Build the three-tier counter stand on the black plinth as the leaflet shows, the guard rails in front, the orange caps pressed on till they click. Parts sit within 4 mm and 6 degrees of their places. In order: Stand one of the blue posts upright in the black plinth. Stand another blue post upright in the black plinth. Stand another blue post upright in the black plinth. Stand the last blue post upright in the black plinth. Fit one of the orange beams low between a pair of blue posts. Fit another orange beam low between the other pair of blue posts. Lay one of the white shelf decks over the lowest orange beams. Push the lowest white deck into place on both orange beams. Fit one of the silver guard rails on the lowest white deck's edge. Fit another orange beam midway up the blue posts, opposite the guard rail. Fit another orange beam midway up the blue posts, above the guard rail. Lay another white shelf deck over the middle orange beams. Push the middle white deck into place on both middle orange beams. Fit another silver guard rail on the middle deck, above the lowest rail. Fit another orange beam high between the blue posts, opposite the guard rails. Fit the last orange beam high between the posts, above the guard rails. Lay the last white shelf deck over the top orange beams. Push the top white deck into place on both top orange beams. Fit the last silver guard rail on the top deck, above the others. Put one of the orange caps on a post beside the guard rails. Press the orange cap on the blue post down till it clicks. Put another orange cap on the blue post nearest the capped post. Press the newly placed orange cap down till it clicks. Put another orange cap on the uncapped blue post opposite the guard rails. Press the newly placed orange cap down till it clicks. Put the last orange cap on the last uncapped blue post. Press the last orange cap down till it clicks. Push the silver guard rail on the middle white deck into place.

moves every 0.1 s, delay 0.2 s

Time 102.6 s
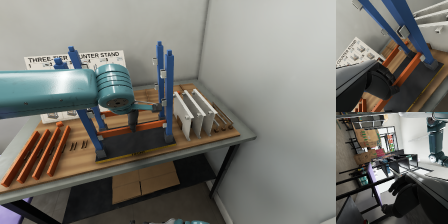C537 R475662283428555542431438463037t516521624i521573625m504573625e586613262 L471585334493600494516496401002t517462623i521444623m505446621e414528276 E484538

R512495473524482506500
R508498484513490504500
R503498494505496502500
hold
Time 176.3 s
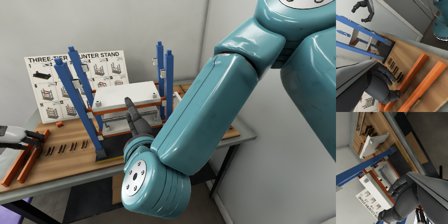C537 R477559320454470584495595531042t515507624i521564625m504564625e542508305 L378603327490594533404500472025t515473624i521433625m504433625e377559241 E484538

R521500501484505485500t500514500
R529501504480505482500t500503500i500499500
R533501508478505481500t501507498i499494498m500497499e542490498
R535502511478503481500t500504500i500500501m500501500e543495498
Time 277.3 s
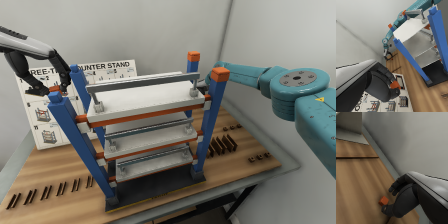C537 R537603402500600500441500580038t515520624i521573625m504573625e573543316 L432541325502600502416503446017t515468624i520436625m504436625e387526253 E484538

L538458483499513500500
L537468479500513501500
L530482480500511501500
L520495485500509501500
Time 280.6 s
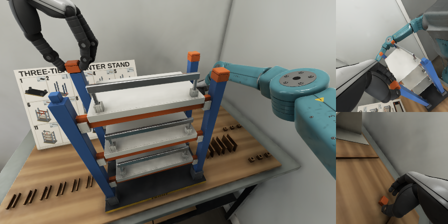C537 R537603402500600500441500580038t515520624i521573625m504573625e572543316 L456525315501600499404501473022t515471624i521434625m504434625e400516262 E484538

hold
L500499500
L500495500
L501491500
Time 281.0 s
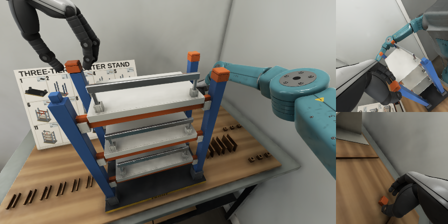C537 R537603402500600500441500580038t515520624i521573625m504573625e572543316 L456525315501600499404501473033t515477624i521429625m504429625e400516262 E484538

L502488501
L505487502
L511492503
L514498504
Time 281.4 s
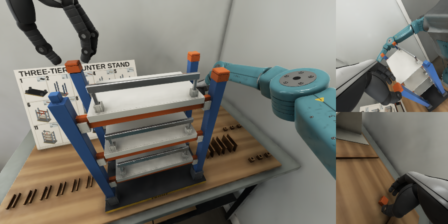C537 R537603402500600500441500580038t515520624i521573625m504573625e572543316 L456521315502600500404501473033t515477624i521429625m504429625e401514262 E484538

L512502504
L508504502e501499499
L504506501
L500506500
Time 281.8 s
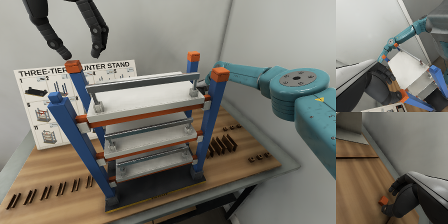C537 R537604402500600500441500580038t515520624i521573625m504573625e572543316 L461520317502600499404501473033t515477624i521429625m504429625e405512264 E484538

L500508500t500501501
L500510501
hold
Lt500502501
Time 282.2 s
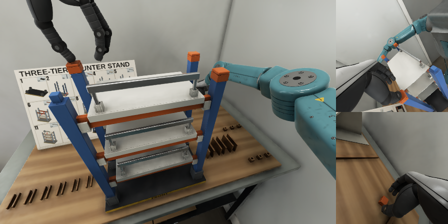C537 R537603402500600500441500580038t515520624i521573625m504573625e572543317 L462521316501600500404501473033t515476624i521429625m504429625e405512264 E484538

L499505502
L499501502t500503501
L499496502
L499492500t501502500
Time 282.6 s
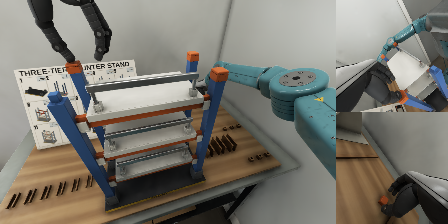C537 R537604402500600500441500580038t515520624i521573625m504573625e572543316 L462521316501600499404500473034t515477625i521429625m504429625e405512264 E484538

L500493499t501500500
Lt500499499
hold
hold
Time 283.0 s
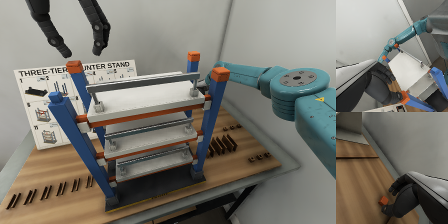C537 R537603402500600500441500580038t515520624i521573625m504573625e572543316 L462518316501600499404501473035t515479625i521429625m504429625e406511264 E484538

L499494500
L498489500
L492489501500501499500
L483493501501501498500
L468500503502502497500
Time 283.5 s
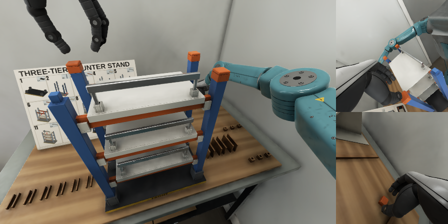C537 R537603402500600500441500580038t515520624i521573625m504573625e573543316 L461516317502600499404501473034t515478624i521429625m504429625e408510264 E484538

L456507504502503497500
L452518504502503498500e476515490
L456529502e472519486
L469536497500499502500
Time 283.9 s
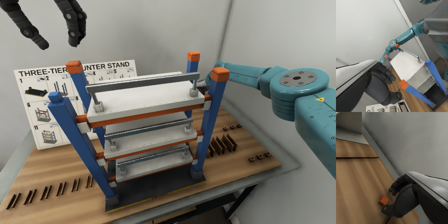C537 R537603402500600500441500580038t515520624i521573625m504573625e573543316 L449516318506600502403506476034t515478624i521429625m504429625e403512263 E484538

L482537494498497503500
L491529495497497503500
L495518497498498502500
L499508498499499501500
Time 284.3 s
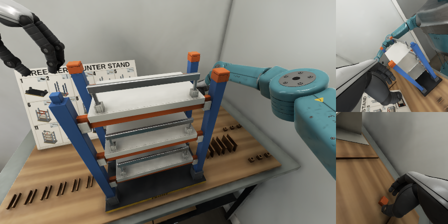C537 R537604402500600500441500580038t515520624i521573625m504573625e572543316 L435530317504600502403504475034t515478624i521429625m504429625e392521257 E484538

L500502499
hold
hold
R500504500
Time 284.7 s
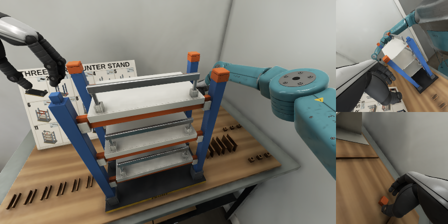C537 R537604402500600500441500580038t515520624i521573625m504573625e572543316 L434534316502600500404502473034t515478624i521429625m504429625e390524256 E484538

R500508500500501500500
R500512500500502500500
R500514500500502500500
R499513500500502500500
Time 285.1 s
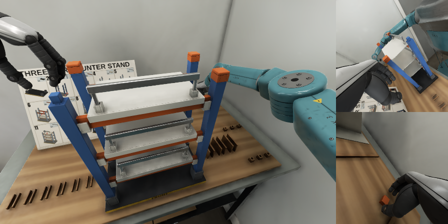C537 R537606402500600500441500581038t515520624i521573625m504573625e572544316 L434534316502600500404502474034t515478624i521429625m504429625e390524256 E484538

R499509501
R500505500
hold
hold
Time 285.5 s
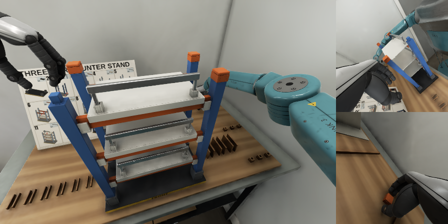C537 R537610402500600500443500582038t515520624i521573625m504573625e571546316 L434534316502600500404502474034t515478624i521429625m504429625e390524256 E484538

hold
Rt500506500i500495500m500495500
Rt500512500i500490500m500489500
Ri500489500
Rt501505499i500498500m500499500
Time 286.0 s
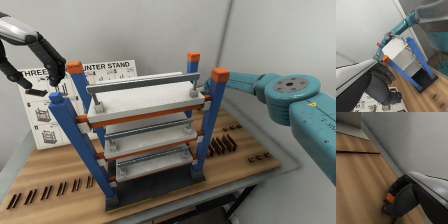C537 R537611402500600500443500582033t515523624i521571625m504571625e572546316 L434534316502600500404502474034t515478624i521429625m504429625e390524256 E484538

Rt500499500i500499500m500499500
Rt501505498i500497499m500498499
Rt501512497i500491498m500494499
Rt502518495i500488497m501494498
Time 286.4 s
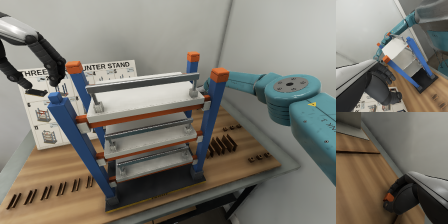C537 R537611402500600500443500582021t515529624i521565625m504565625e572546316 L434534316502600500404502474034t515478624i521429625m504429625e390524256 E484538

R500497500
R500491500m500493498
R500484500t501516495i499489496
R500480500500499500500
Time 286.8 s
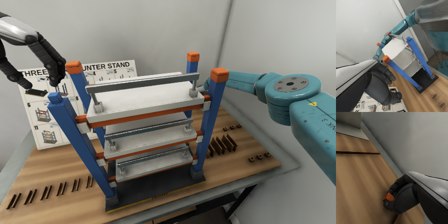C537 R537610402500600500443500582017t515532624i522563625m505563625e572546316 L434534316502600500404502474034t515478624i521429625m504429625e390524256 E484538

R496476496499496501500
R490472489499493502500
R484466481499490503500
R479460474499487503500
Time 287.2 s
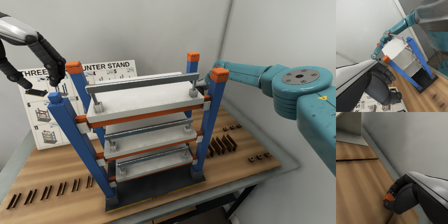C537 R535599400499600499439500579017t515531624i521563625m504563625e575539316 L434534316502600500404502474034t515478624i521429625m504429625e390524256 E484538

R475456469499485503500
R472455467499484502500
R472456466499483500500
R472457466500482499500
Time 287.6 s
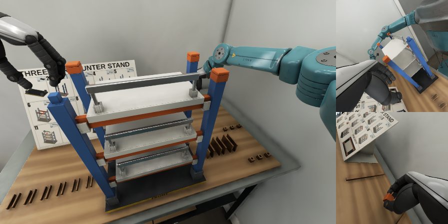C537 R527584390495600498426498567016t515531624i521563625m504563625e580531313 L434534316502600500404502474034t515478624i521429625m504429625e390524256 E484538

R471458465500482498500e495475493
R470458464500481498500
R470459463500481497500 L500500500
R470461462500481496500
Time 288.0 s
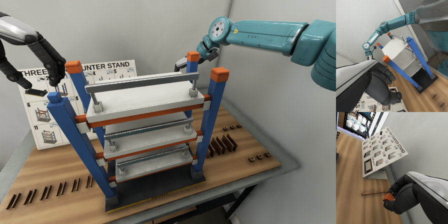C537 R515565375498600498411499546016t515531624i521563625m504563625e581520310 L434534316502600500404502474034t515478624i521429625m504429625e390523256 E484538

R470462461500481496500
R470463460499482496500
R470464459499483496500
R470466458499483497500
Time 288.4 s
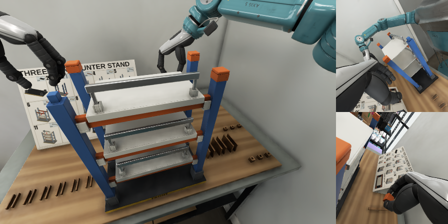C537 R502548358504600499402504519016t515531624i521563625m504563625e575511308 L434534316502600500404502474034t515478624i521429625m504429625e390523256 E484538

R470467456500485498500
R471469455500486498500
R471471453499488499500
R472474452498489501500
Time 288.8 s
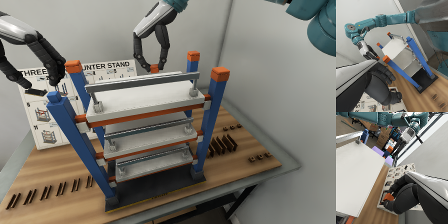C537 R490534340509600500400509496016t515531624i521563625m504563625e566504305 L434534316502600500404502474034t515478624i521429625m504429625e390523256 E484538

R472477451499491502500
R473479450499492503500
R473482448499493504500
R474486446499495505500
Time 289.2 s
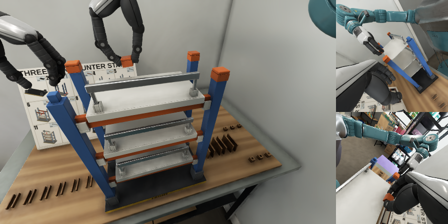C537 R478523319508600501402508481016t515531624i521563625m504563625e559497300 L434534316502600500404502474034t515478624i521429625m504429625e390523256 E484538

R476490448499496505500
R480495452499497505500
R485500463500498504500
R491504476500499502500e499493493
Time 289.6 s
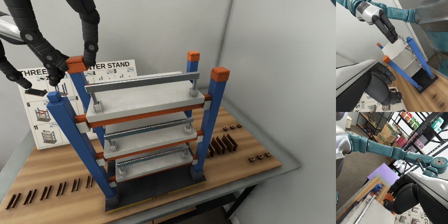C537 R467518297501600500404501473016t515531624i521563625m504563625e556492295 L434534316502600500404502474034t515478624i521429625m504429625e390524256 E484538

R495504488e499495496
R498503495
hold
Rm501493497
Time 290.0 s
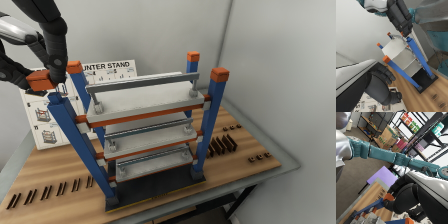C537 R463519288499600500404499472016t515531624i521563625m504563625e555489292 L434534316502600500404502474034t515478624i521429625m504429625e390524256 E484538

hold
R500500501500499500500
R501502501500498501500
R501503502500497501500
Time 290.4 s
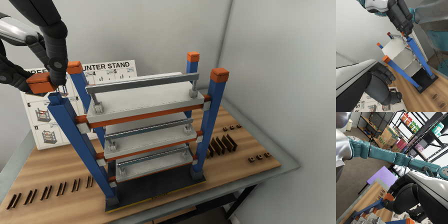C537 R463519288499600500404499472016t515531624i521563625m504563625e555489292 L434535316502600500404502474034t515478624i521429625m504429625e390524256 E484538

R501504502500497501500
R500504502500498501500
R500505501
R500505500
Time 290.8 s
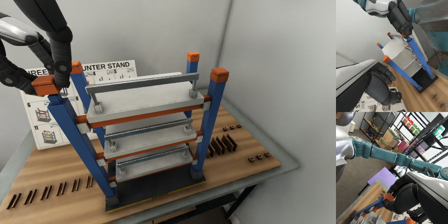C537 R464521288497600500405498468016t515531624i521563625m504563625e556490294 L434534316502600500404502474034t515478624i521429625m504429625e390524256 E484538

R500505499
R500506500
R500500500
hold
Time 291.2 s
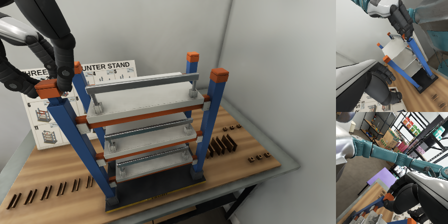C537 R464522289497600500405497468016t515531624i521562625m504563625e556491295 L434534316502600500404502474034t515478624i521429625m504429625e390524256 E484538

hold
hold
hold
hold
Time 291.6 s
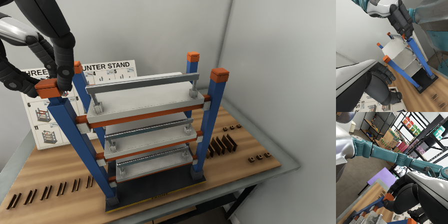C537 R464522289497600500405497468016t515531624i521562625m504563625e556491295 L434534316502600500404502474034t515478624i521429625m504429625e390524256 E484538

R500499500
R500497500
R500495500
R500495500
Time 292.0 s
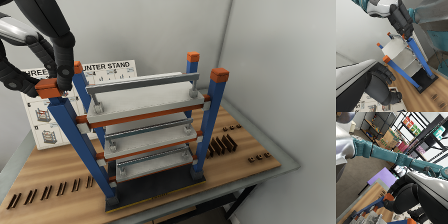C537 R464521289497600500405497468016t515531624i521562625m504563625e556491294 L434534316502600500404502474034t515478624i521429625m504429625e390524256 E484538

hold
hold
hold
hold
R501501500501501500500
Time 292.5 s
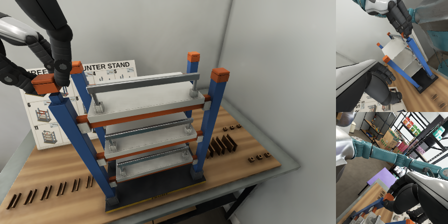C537 R464520288497600500405497468016t515531624i521562625m504563625e556491294 L434534316502600500404502474034t515478624i521429625m504429625e390524256 E484538

R501502500
R500502500500501501500
R500503499500501501500
R500505500
R500505500
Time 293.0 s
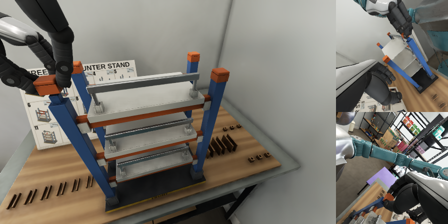C537 R464521289497600501405497469016t515531624i521562625m504563625e557490294 L434534316502600500404502474034t515478624i521429625m504429625e390524256 E484538

R500505500
R500505500
R500505500
R500505500
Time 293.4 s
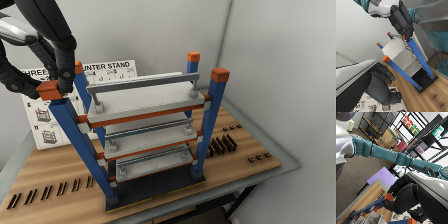C537 R464523288496600501405497470016t515531624i521562625m504563625e558491294 L434534316502600500404502474034t515478624i521429625m504429625e390524256 E484538

hold
hold
Rt502516495i499491498m500493497
Rt501508498i500496499m500497499
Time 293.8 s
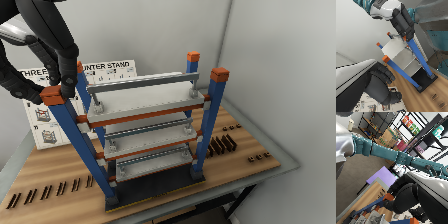C537 R464524288496600501405497470016t515531624i521562625m504563625e558491295 L434534316502600500404502474034t515478624i521429625m504429625e390524256 E484538

Rt500499500i500499500m501500500
Ri500501500m500501500
Rt500499500m500502500
Rt500498500i500502500m500502500
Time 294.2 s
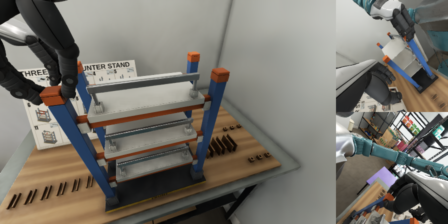C537 R464524288496600501405497470019t515529624i521563625m505563625e558491295 L434534316502600500404502474034t515478624i521429625m504429625e390524256 E484538

Rt500497500i500503500m500503500
Rt500493500i500507500m500506500
Rt500495500i500505500
hold
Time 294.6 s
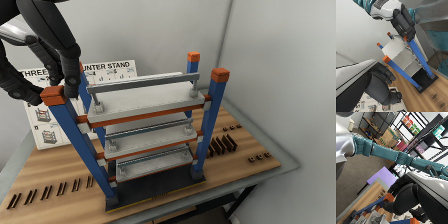C537 R464525288496600501405497470024t515527624i521566625m505566625e558491295 L434534316502600500404502474034t515478624i521429625m504429625e390524256 E484538

Ri500501500
R500497500m500501500
R500493500
R498490500
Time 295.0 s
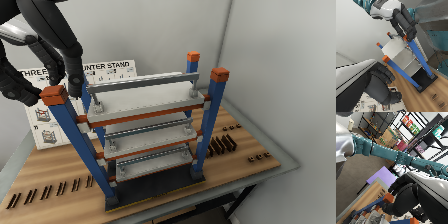C537 R464524288496600501405497470033t515523624i521571625m504571625e558491295 L434534316502600500404502474034t515478624i521429625m504429625e390524256 E484538

R496488499
R492490497
R487495496
R486500496
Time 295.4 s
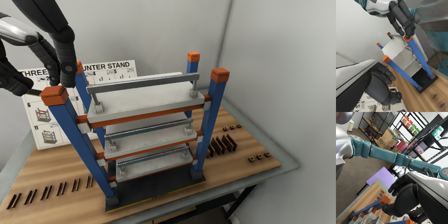C537 R463520288496600501405497470034t515523624i521571625m504571626e556490294 L434534316502600500404502474034t515478624i521429625m504429625e390524256 E484538

R490504497
R495506499
R498506500
R500508500
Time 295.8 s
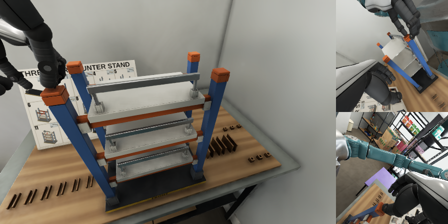C537 R458520287496600501405497470033t515523624i521571625m504571626e551490293 L434534316502600500404502474034t515478624i521429625m504429625e390524256 E484538

R500510501
R500511501t500498501
hold
R500508501t500496501
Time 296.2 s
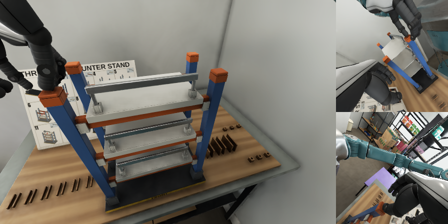C537 R458521287496600501405497470032t515524624i521571625m504571626e551490293 L434534316502600500404502474034t515478624i521429625m504429625e390524256 E484538

R499504502
R499500501
R500494501t501496501
R501492500
